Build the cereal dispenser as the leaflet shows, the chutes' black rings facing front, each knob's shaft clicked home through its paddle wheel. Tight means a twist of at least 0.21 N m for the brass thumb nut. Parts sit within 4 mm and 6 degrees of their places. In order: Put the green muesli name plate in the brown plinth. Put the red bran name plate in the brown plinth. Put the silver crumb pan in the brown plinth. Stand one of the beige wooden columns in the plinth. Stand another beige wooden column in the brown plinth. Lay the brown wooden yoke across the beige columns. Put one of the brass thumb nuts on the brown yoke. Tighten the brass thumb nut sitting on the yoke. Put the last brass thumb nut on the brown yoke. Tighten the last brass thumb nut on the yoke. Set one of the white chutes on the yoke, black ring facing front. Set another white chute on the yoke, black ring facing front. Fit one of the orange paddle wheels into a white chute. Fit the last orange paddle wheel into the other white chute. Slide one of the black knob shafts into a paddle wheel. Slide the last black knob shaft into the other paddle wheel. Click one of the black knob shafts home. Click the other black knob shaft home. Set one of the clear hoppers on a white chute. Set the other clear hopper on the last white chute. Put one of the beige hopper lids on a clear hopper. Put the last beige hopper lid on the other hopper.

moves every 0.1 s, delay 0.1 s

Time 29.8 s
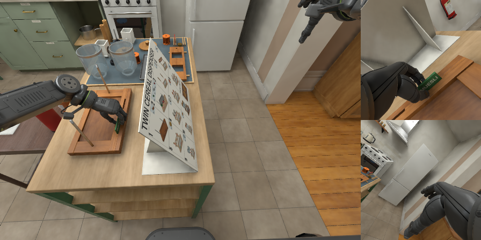C552 R578544361507587549513450586080t513490603i518589604m503590605r489590602l476588586e615513257 L439628346514599501401514499016t513475605i520447605m505446606r492466555l482467550e389564281 E498552

L498470499500499500500
L494455500501495499500e489479491
L490447501502491499500e486475487
L485443503503485498500
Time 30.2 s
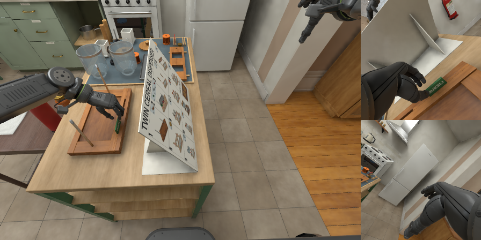C552 R578544361507587549513450586080t513490603i518589604m503590605r489590602l476588586e615513257 L438616346514599502401514495016t513475605i520447605m505446606r492466555l482467550e385559278 E498552

L482441505504480497500
L479440506504477496500
L479440507505476495500
L479440507505476495500
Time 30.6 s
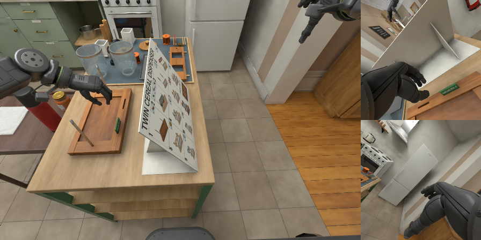C552 R578544361507587549513450586080t513490603i518589604m503590605r489590602l476588586e616513257 L432597349516598510405518473016t513475605i520447605m505446606r492466555l482467550e379552270 E498552

L479440506505476495500e489481477
L479440506505475496500
L479440507505475496500
L479440507505475496500
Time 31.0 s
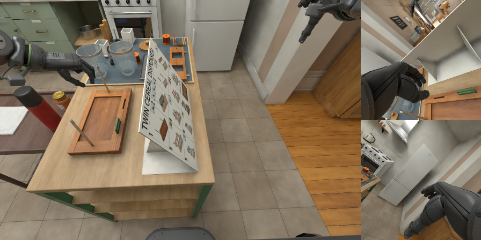C552 R578544361507587549513450586080t513490603i518589604m503590605r489590602l476588586e615513257 L425578352516597520417524450016t513475605i520447605m505446606r492466555l482467550e376546262 E498552

L479440507505475496500
L479440507505475496500
L479440507505476496500
L480440506505476496500
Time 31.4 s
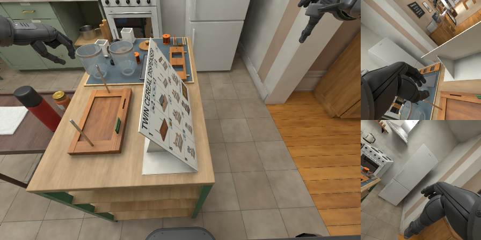C552 R578543361507587549513450586080t513490603i518589604m503590605r489590602l476588586e615513257 L418559355514595529435531431016t513475605i520447605m505446606r492466555l482467550e374542258 E498552

L481442506505477496500e501484497
L486458504504482497500e501487498
hold
L497490500
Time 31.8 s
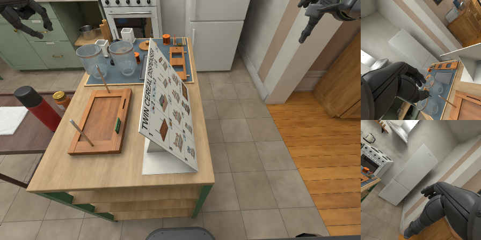C552 R578544361507587549513450586080t513490603i518589604m503590605r489590602l476588586e615513257 L413545357510593535452536420016t513475605i520447605m505446606r492466555l482467550e374539257 E498552

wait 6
L501499498
hold
hold
hold
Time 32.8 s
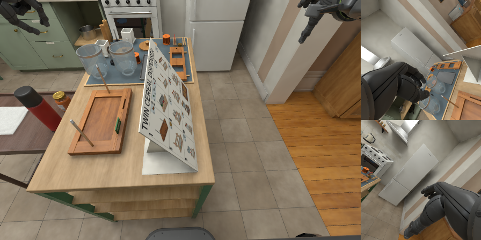C552 R578544361507587549513450586080t513490603i518589604m503590605r489590602l476588586e616513257 L413544357510593536453536420016t513475605i520447605m505446606r492466555l482467550e374539257 E498552

hold
Ri501500500r500493501l500499501
Rm501500500r500468497l501483506
Ri502500500m502500500r501447475l505457499
Rr502456458l506448476
Rr501479463l504467460
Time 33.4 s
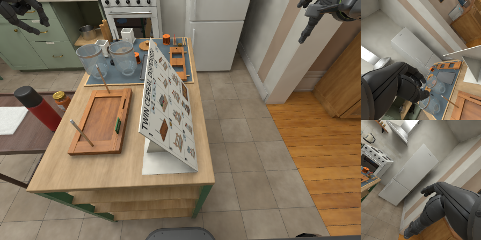C552 R578544361507587549513450586080t513490603i519589604m505590605r491543588l480554589e616513257 L413544357510593536453536420016t513475605i520447605m505446606r492466555l482467550e374539257 E498552

Rr500498480
Rr500500492l500501485
Rr501500496
Rr501500498 B500498501
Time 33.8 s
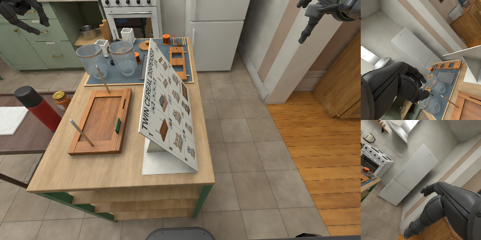C552 R578544361507587549513450586080t513489603i520589604m505590605r491534557l482533551e616513257 L413544357510593536453536420016t513475605i520447605m505446606r492466555l482467550e374539257 E498552

Rr500500499 B498491506
Rr500500499 B496481512
B494471518
B492463523
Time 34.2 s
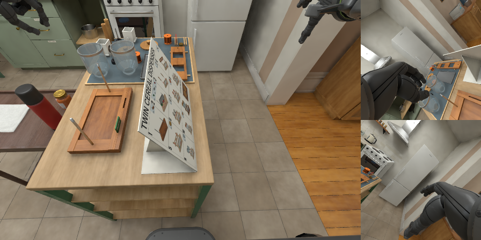C552 R578544361508587549512450586080t513489603i520589604m505590605r492534556l482533550e619514257 L413544357511593536453537420016t513475605i520447605m505446606r492466555l482467550e378538255 E498552

B490455528
L502499499 B490448533
B489443537
B488439539
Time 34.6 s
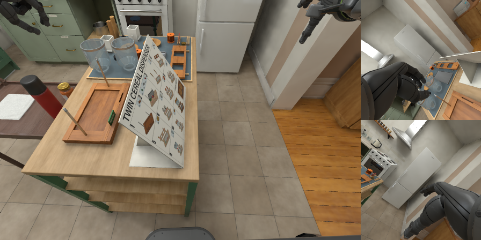C552 R578544361507587549513450586080t513489603i520589604m505590605r492534556l482533550e619514258 L413544357510593536453537420016t513475605i520447605m505446606r492466555l482467550e378539255 E498552

B488436541
B488434542
B487434542
B487436541
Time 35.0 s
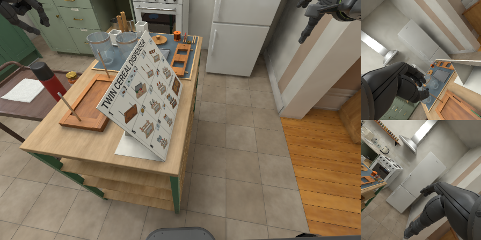C552 R578544361507587549513450586080t513489603i520589604m505590605r492534556l482533550e619513258 L413544357510593536453536420016t513475605i520447605m505446606r492466555l482467550e378539255 E498552

B489439539
B490443536
B490449532
B491457528
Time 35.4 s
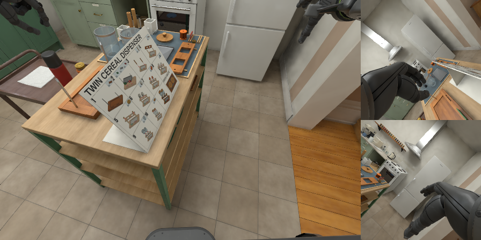C552 R578544361507587549513450586080t513489603i520589604m505590605r492534556l482533550e617513258 L413544357510593536453536420016t513475605i520447605m505446606r492466555l482467550e376539256 E498552

B492465523
B494473517
B496482511
B499492505
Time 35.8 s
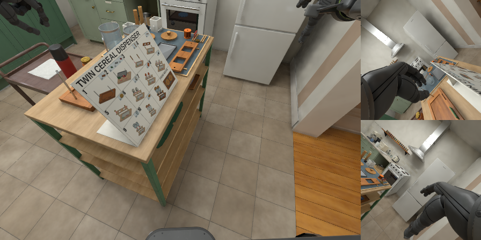C552 R577544361507587549513450586080t513489603i520589604m505590605r492534556l482533550e615513258 L413544357510593536453536420016t513475605i520447605m505446606r492466555l482467550e374539257 E498552

B501497502
B504495504
B507490508
B510485511
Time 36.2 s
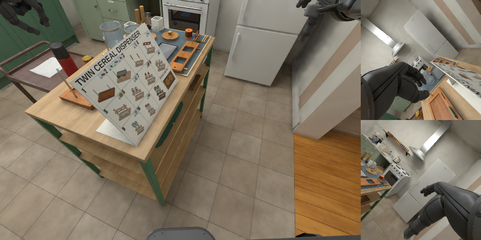C552 R578543361508587549512450586080t513489603i520589604m505590605r492534556l482533550e617513258 L413544357510593536453537420016t513475605i520447605m505446606r492466555l482467550e376539258 E498552

B513480514
B517475518
B520471521
B523468524
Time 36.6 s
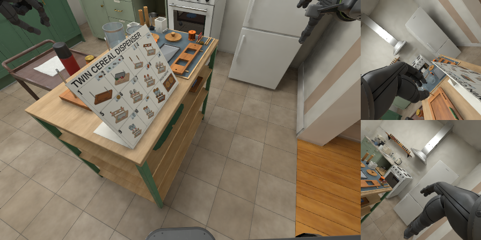C552 R578544361507587549513450586080t513489603i520589604m505590605r492534556l482533550e617513260 L413544357510593536453536420016t513475605i520447605m505446606r492466555l482467550e376539258 E498552

B525465527
B528461530
B530457532
B533454534
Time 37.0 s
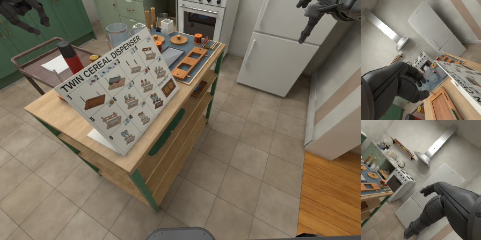C552 R578544361508587549512450586080t513489603i520589604m505590605r492534556l482533550e618513261 L413544357510593536453537420016t513475605i520447605m505446606r492466555l482467550e377539258 E498552

B535451537
B537449539
B538447540
B540445541
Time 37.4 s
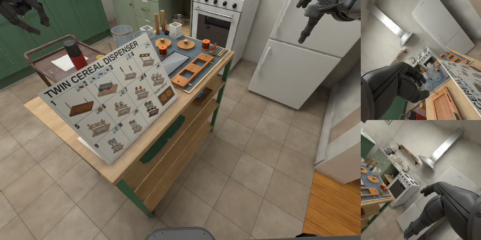C552 R578544361507587549513450586080t513489603i520589604m505590605r492534556l482533550e618513261 L413544357510593536453536420016t513475605i520447605m505446606r492466555l482467550e377539258 E498552

B541444543
B542443544
B543441544
B543441544
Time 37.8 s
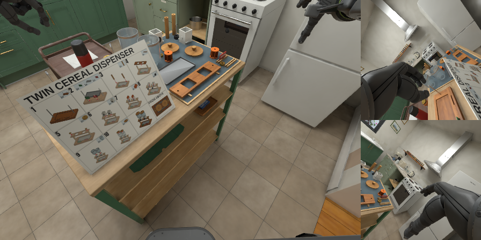C552 R578544361507587549513450586080t513489603i520589604m505590605r492534556l482533550e618513262 L413544357510593536453536420016t513475605i520447605m505446606r492466555l482467550e377539258 E498552

B543441545
B543441545
B543442544
B542443543
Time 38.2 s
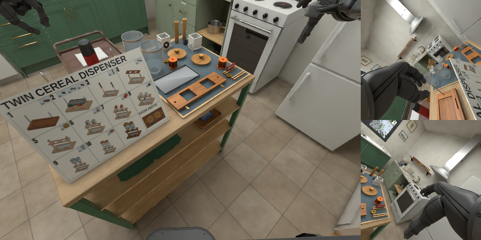C552 R578544361507587549513450586080t513489603i520589604m505590605r492534556l482533550e618513261 L413544357510593536453536420016t513475605i520447605m505446606r492466555l482467550e377539258 E498552

B540444542
B539446541
B538448539
B536450538
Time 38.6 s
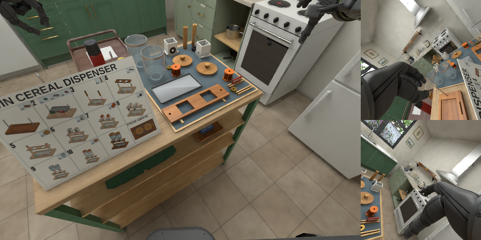C552 R578544361507587549513450586080t513489603i520589604m505590605r492534556l482533550e617513261 L413544357510593536453536420016t513475605i520447605m505446606r492466555l482467550e376539257 E498552

L499500499 B534453536
B532456533
B529459531
B527462529
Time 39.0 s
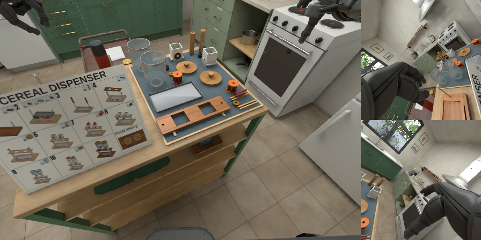C552 R578544361507587549513450586080t513489603i520589604m505590605r492534556l482533550e617513260 L413544357510593536453536420016t513475605i520447605m505446606r492466555l482467550e376539257 E498552

B524465526
B521469522
B518474519
B515478516
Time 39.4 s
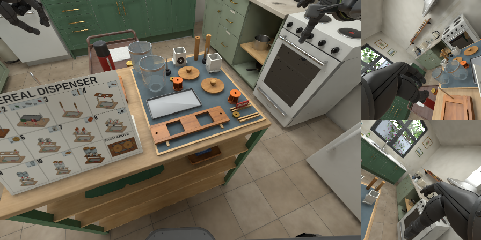C552 R578544361507587549513450586080t513489603i520589604m505590605r492534556l482533550e616513258 L413544357510593536453536420016t513475605i520447605m505446606r492466555l482467550e375539257 E498552

B512482513
B509487510
B506492507
hold
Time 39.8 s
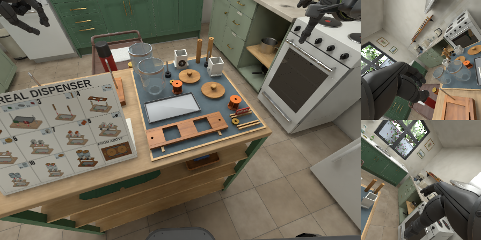C552 R578544361507587549513450586080t513489603i520589604m505590605r492534556l482533550e615513257 L413544357510593536453536420016t513475605i520447605m505446606r492466555l482467550e374539257 E498552

hold
hold
hold
hold
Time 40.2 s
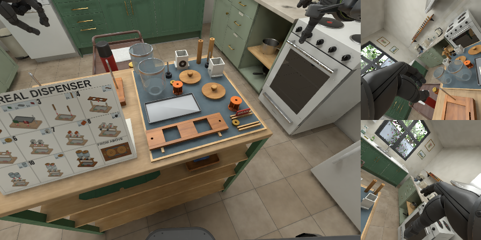C552 R578544361507587549513450586080t513489603i520589604m505590605r492534556l482533550e616513257 L413544357510593536453537420016t513475605i520447605m505446606r492466555l482467550e375539257 E498552

hold
R499514484498496504500t500504501i500493501m500496500
R497527468496493508500t500510501i500487501m500490500
R495538456494490511500t500511501i500487500m500488500
